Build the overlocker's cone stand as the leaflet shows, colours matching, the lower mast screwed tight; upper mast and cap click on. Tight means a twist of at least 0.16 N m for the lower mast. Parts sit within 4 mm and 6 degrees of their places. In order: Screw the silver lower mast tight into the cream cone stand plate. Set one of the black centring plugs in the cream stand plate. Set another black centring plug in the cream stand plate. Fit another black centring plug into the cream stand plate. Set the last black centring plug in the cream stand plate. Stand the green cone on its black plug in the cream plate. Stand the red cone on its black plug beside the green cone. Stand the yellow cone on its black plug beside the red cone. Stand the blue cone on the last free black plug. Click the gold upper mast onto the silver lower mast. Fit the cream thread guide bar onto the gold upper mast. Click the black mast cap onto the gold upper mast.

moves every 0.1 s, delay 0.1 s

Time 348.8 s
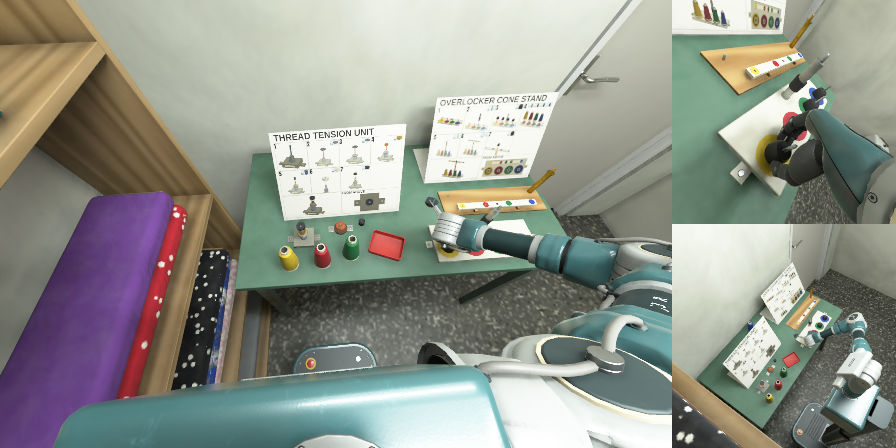C560 R590681340500600501594500534031t516524624i524570625m506569625r490543556l478542551e609584279 E495560

Rt500508499i499497500m500496499
R499498499t500503500i500499500m500498500
R499497499t500499500i500501500m500501500
R499497499t500499500i500501500m500501500
R499495499t500498500i500502500m500502500
R499485499t500498500i500503500m500502500
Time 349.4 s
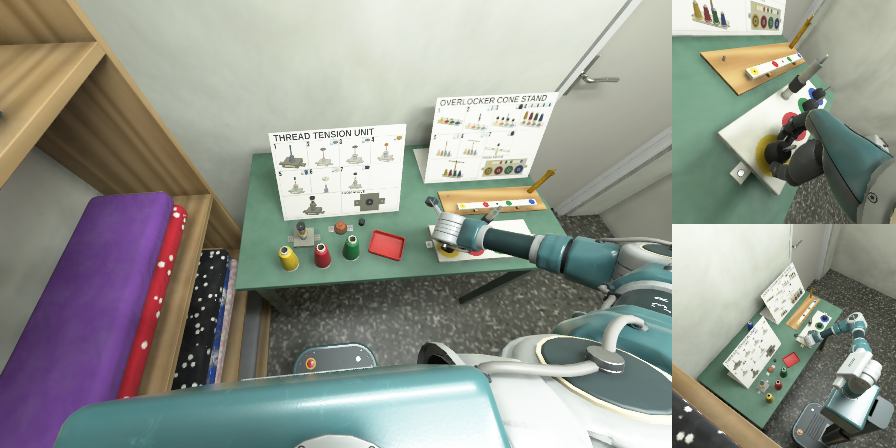C560 R590680340500600501594500534034t515522625i524571625m506571625r490543556l478542551e610583278 E495560

R499474499i500502500
R496463499t500493500i500507500m500507500r500499502l500499502
R490457499t500493500m500507500r500498506l500498505
R476460498m500506500r500499504l500499504
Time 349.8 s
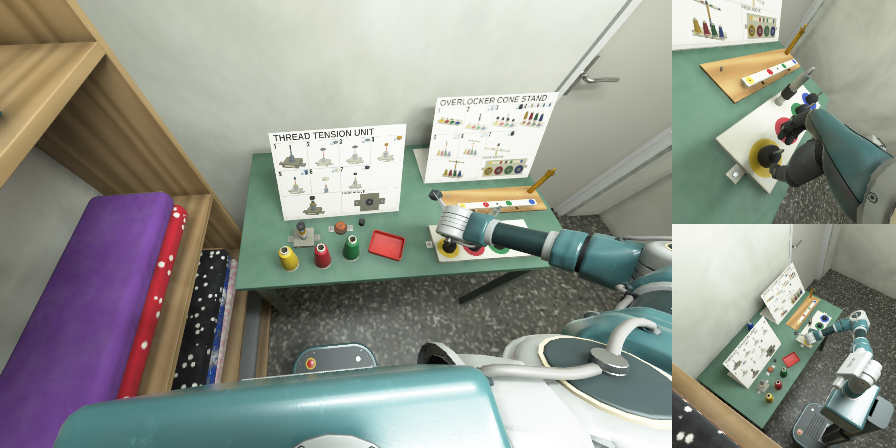C560 R589667340500600501594500534043t515518625i524576625m506576625r490542557l478541552e613577276 E495560

R462467498i500502500r500497504
R452475498i500501500r500498504l501499503
R449481497t500499500
R447485497l501499503e481513526
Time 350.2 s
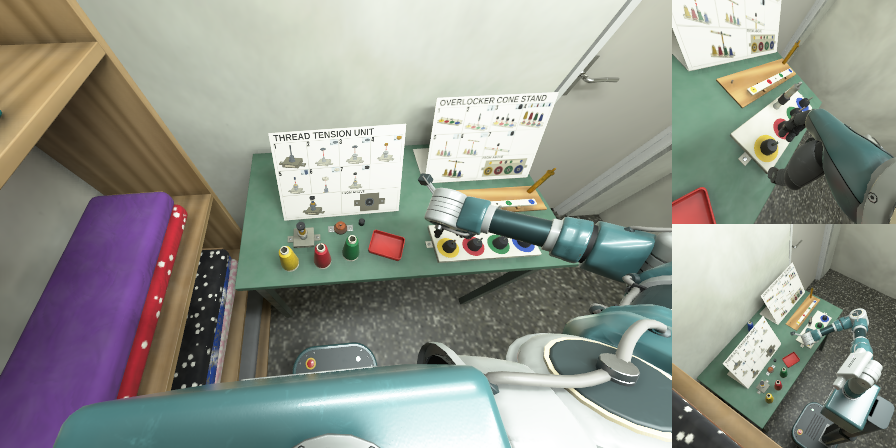C560 R573654339500600501594499534051t515514625i524580625m506580625r490539563l478539557e609579283 E495560

R447487497r500500502e477513529
R447489497r500501501l500500502e474508533
R446491496r500501501e470501538
R445493496500500501500r500501501e466495541
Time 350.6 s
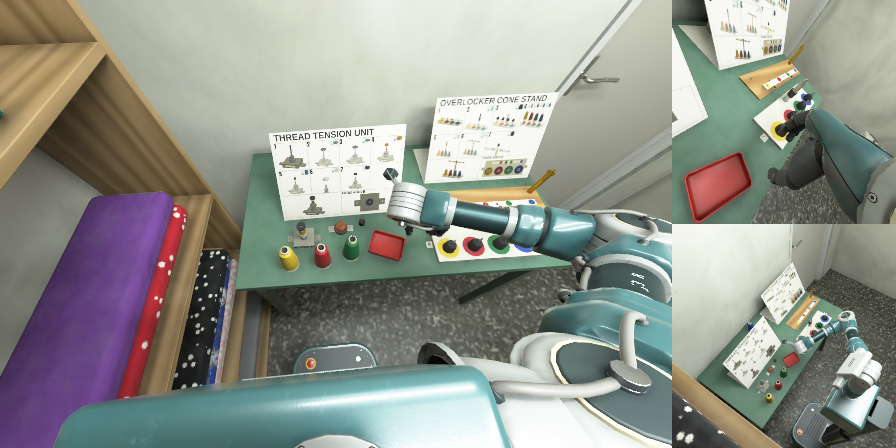C560 R551649338500600501594500534051t515513625i524580625m506580625r490540565l479539559e597583297 E495560

R446494496e461492541
R446496497e456489540
R446499497e452488537
R448505497e449487533
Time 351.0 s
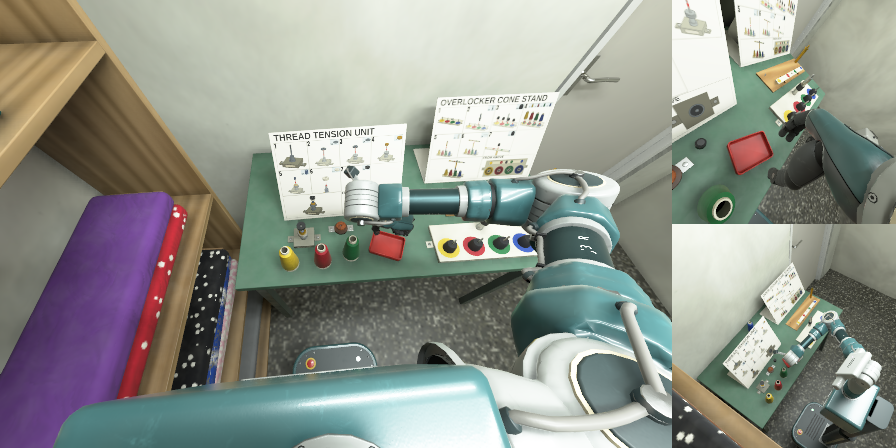C560 R527647336499600501594500534051t515513625i524580625m506580625r490540566l479539560e578579314 E495560

R453511497e450488527
R467517497e461492518
R481519498e475497509
R493513498e488501503
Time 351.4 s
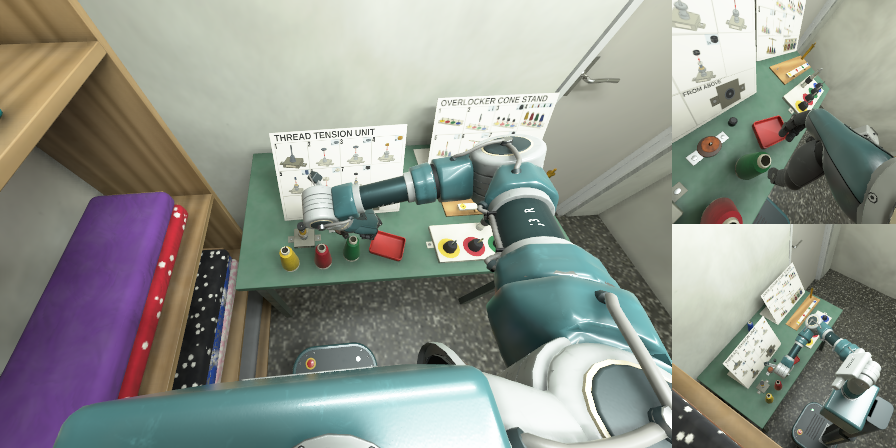C560 R511653335500600501594500534051t515513625i524580625m506580625r490540566l479539560e562575323 E495560

R498504498e497500501
hold
hold
R500513500e493498502
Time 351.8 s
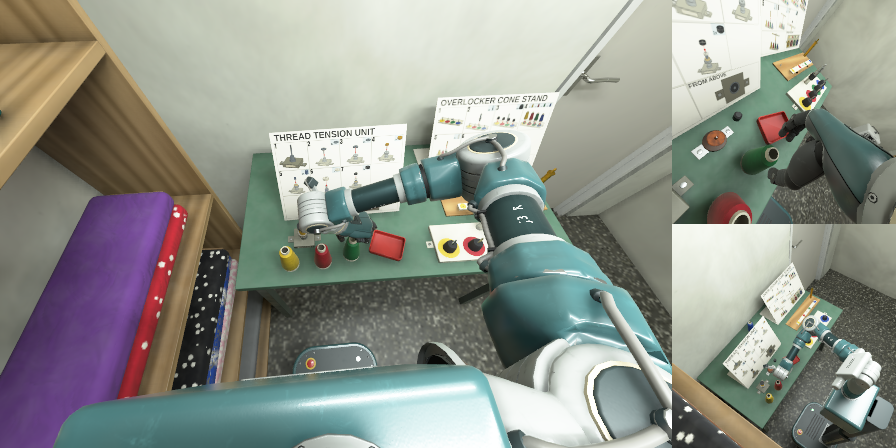C560 R510655335499600501594501534051t515513625i524580625m506580625r490540566l479539560e561575323 E495560

R501526500500501499500t500502500i500498500m500498500e489502502
R500528500t500505500r500500499l500500499
R499524499500500500500t500502500m500498500r499500500l501500500
R500515498t500505500i500495500m500495500r499500500
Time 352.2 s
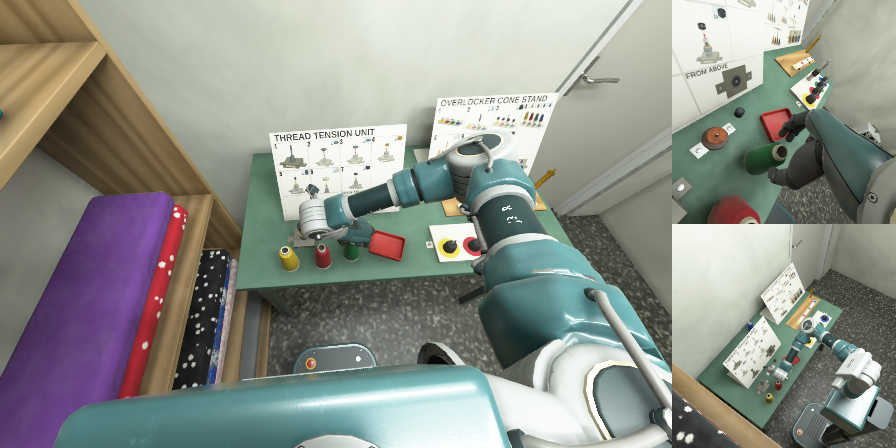C560 R510665335500600500594500533047t515516625i524578625m506578625r490540566l479539559e557579323 E495560

R500506498t500505500m500495500r500500501
R499502499i500495500m500495500
R499502499t500499500i500495500m500495500
Rt500498500i500495500m500495500
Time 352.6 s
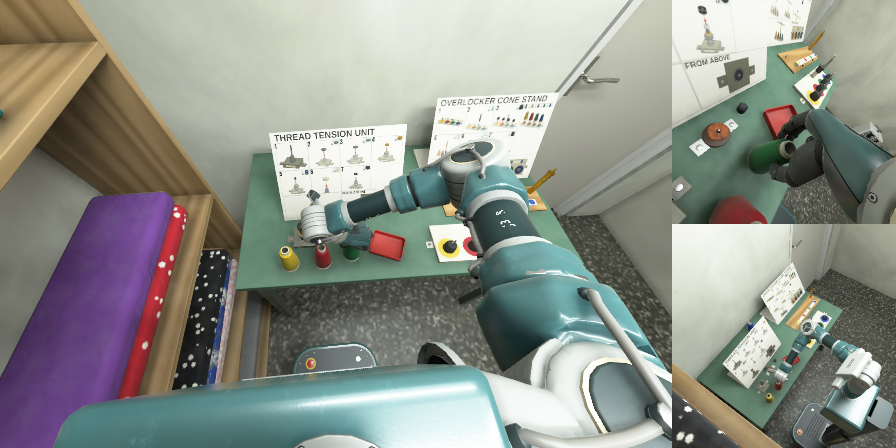C560 R510668335500600500594500534038t515520625i524573625m506573625r490540566l479539560e556580323 E495560

Ri500498500m500500499
Rt500507499m500499499r500500499l500500499
Rt501513498i499499500m500498499r500500497l500500498
R499498499t500512498l500500497
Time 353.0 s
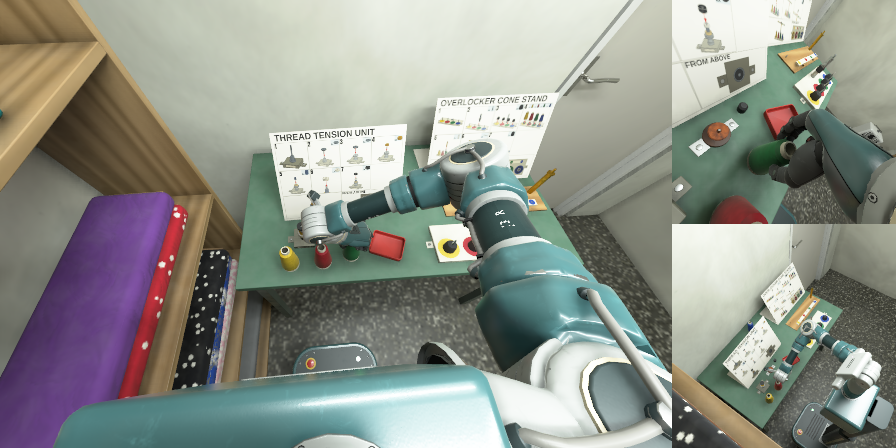C560 R510668335500600500594500534036t515520624i524571625m506571625r490540565l479539559e556580323 E495560

R501487499t500508498m500496499r500500497
R505474500500501500500t500508499i500496499m500495499r500500497l501501497
R517465500500502500500m500494499r500500497
R530462501500502500500r500500497l501501498
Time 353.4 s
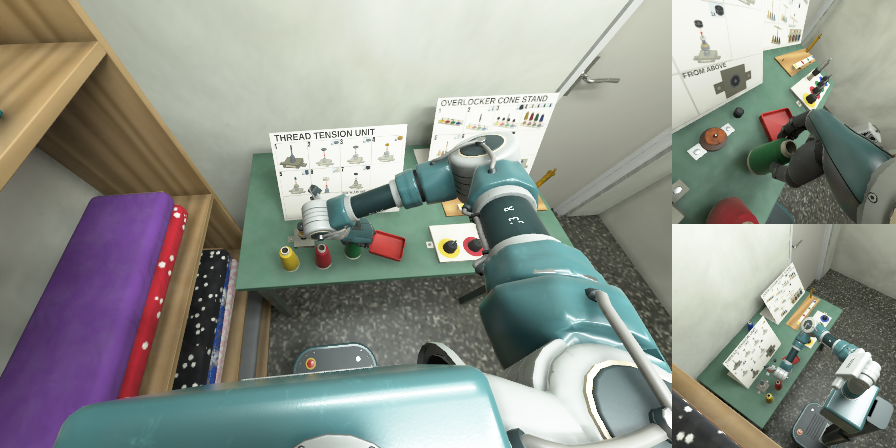C560 R514659335500600500595500532035t515521624i524571625m507572625r490540561l479540555e562574323 E495560

R540467502500502500500t501510498i499496499r500500497l500500498
R545474501500503500500t501512498m500494498l500500498
R548480501500503499500i499495499r500501497l500500498
R549483502500503499500l500501498
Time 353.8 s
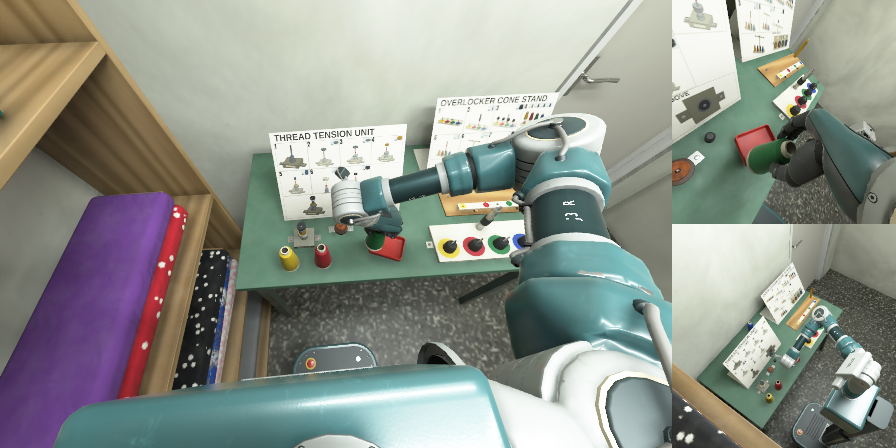C560 R533647337499600501596500529035t515521624i524571625m507571625r490540558l479540553e580564317 E495560

R549486502500503500500
R550488502500503500500r499501499
R551490502500504499500
R551491502500504499500r500501499l500501499
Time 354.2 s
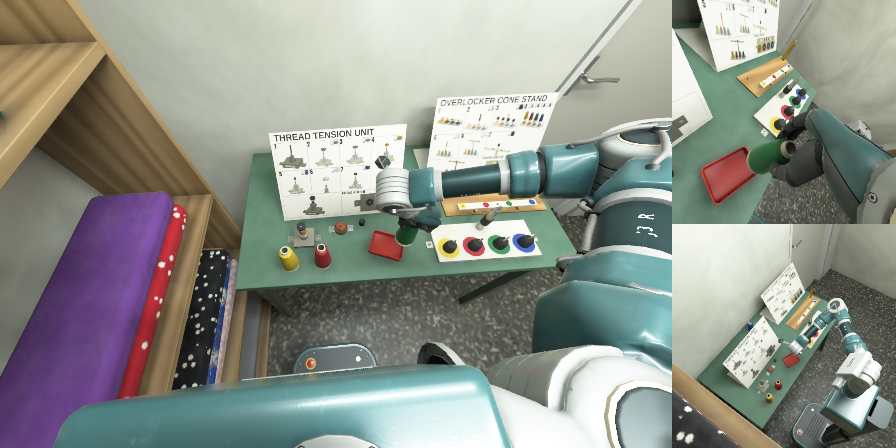C560 R555642338499600501597500524035t515521624i524571625m507571625r490541557l479541552e598558305 E495560

R551492502500503499500
R552493502500503500500
R552494502500504500500m499493498r499501499e525491465
R551494502501504499500
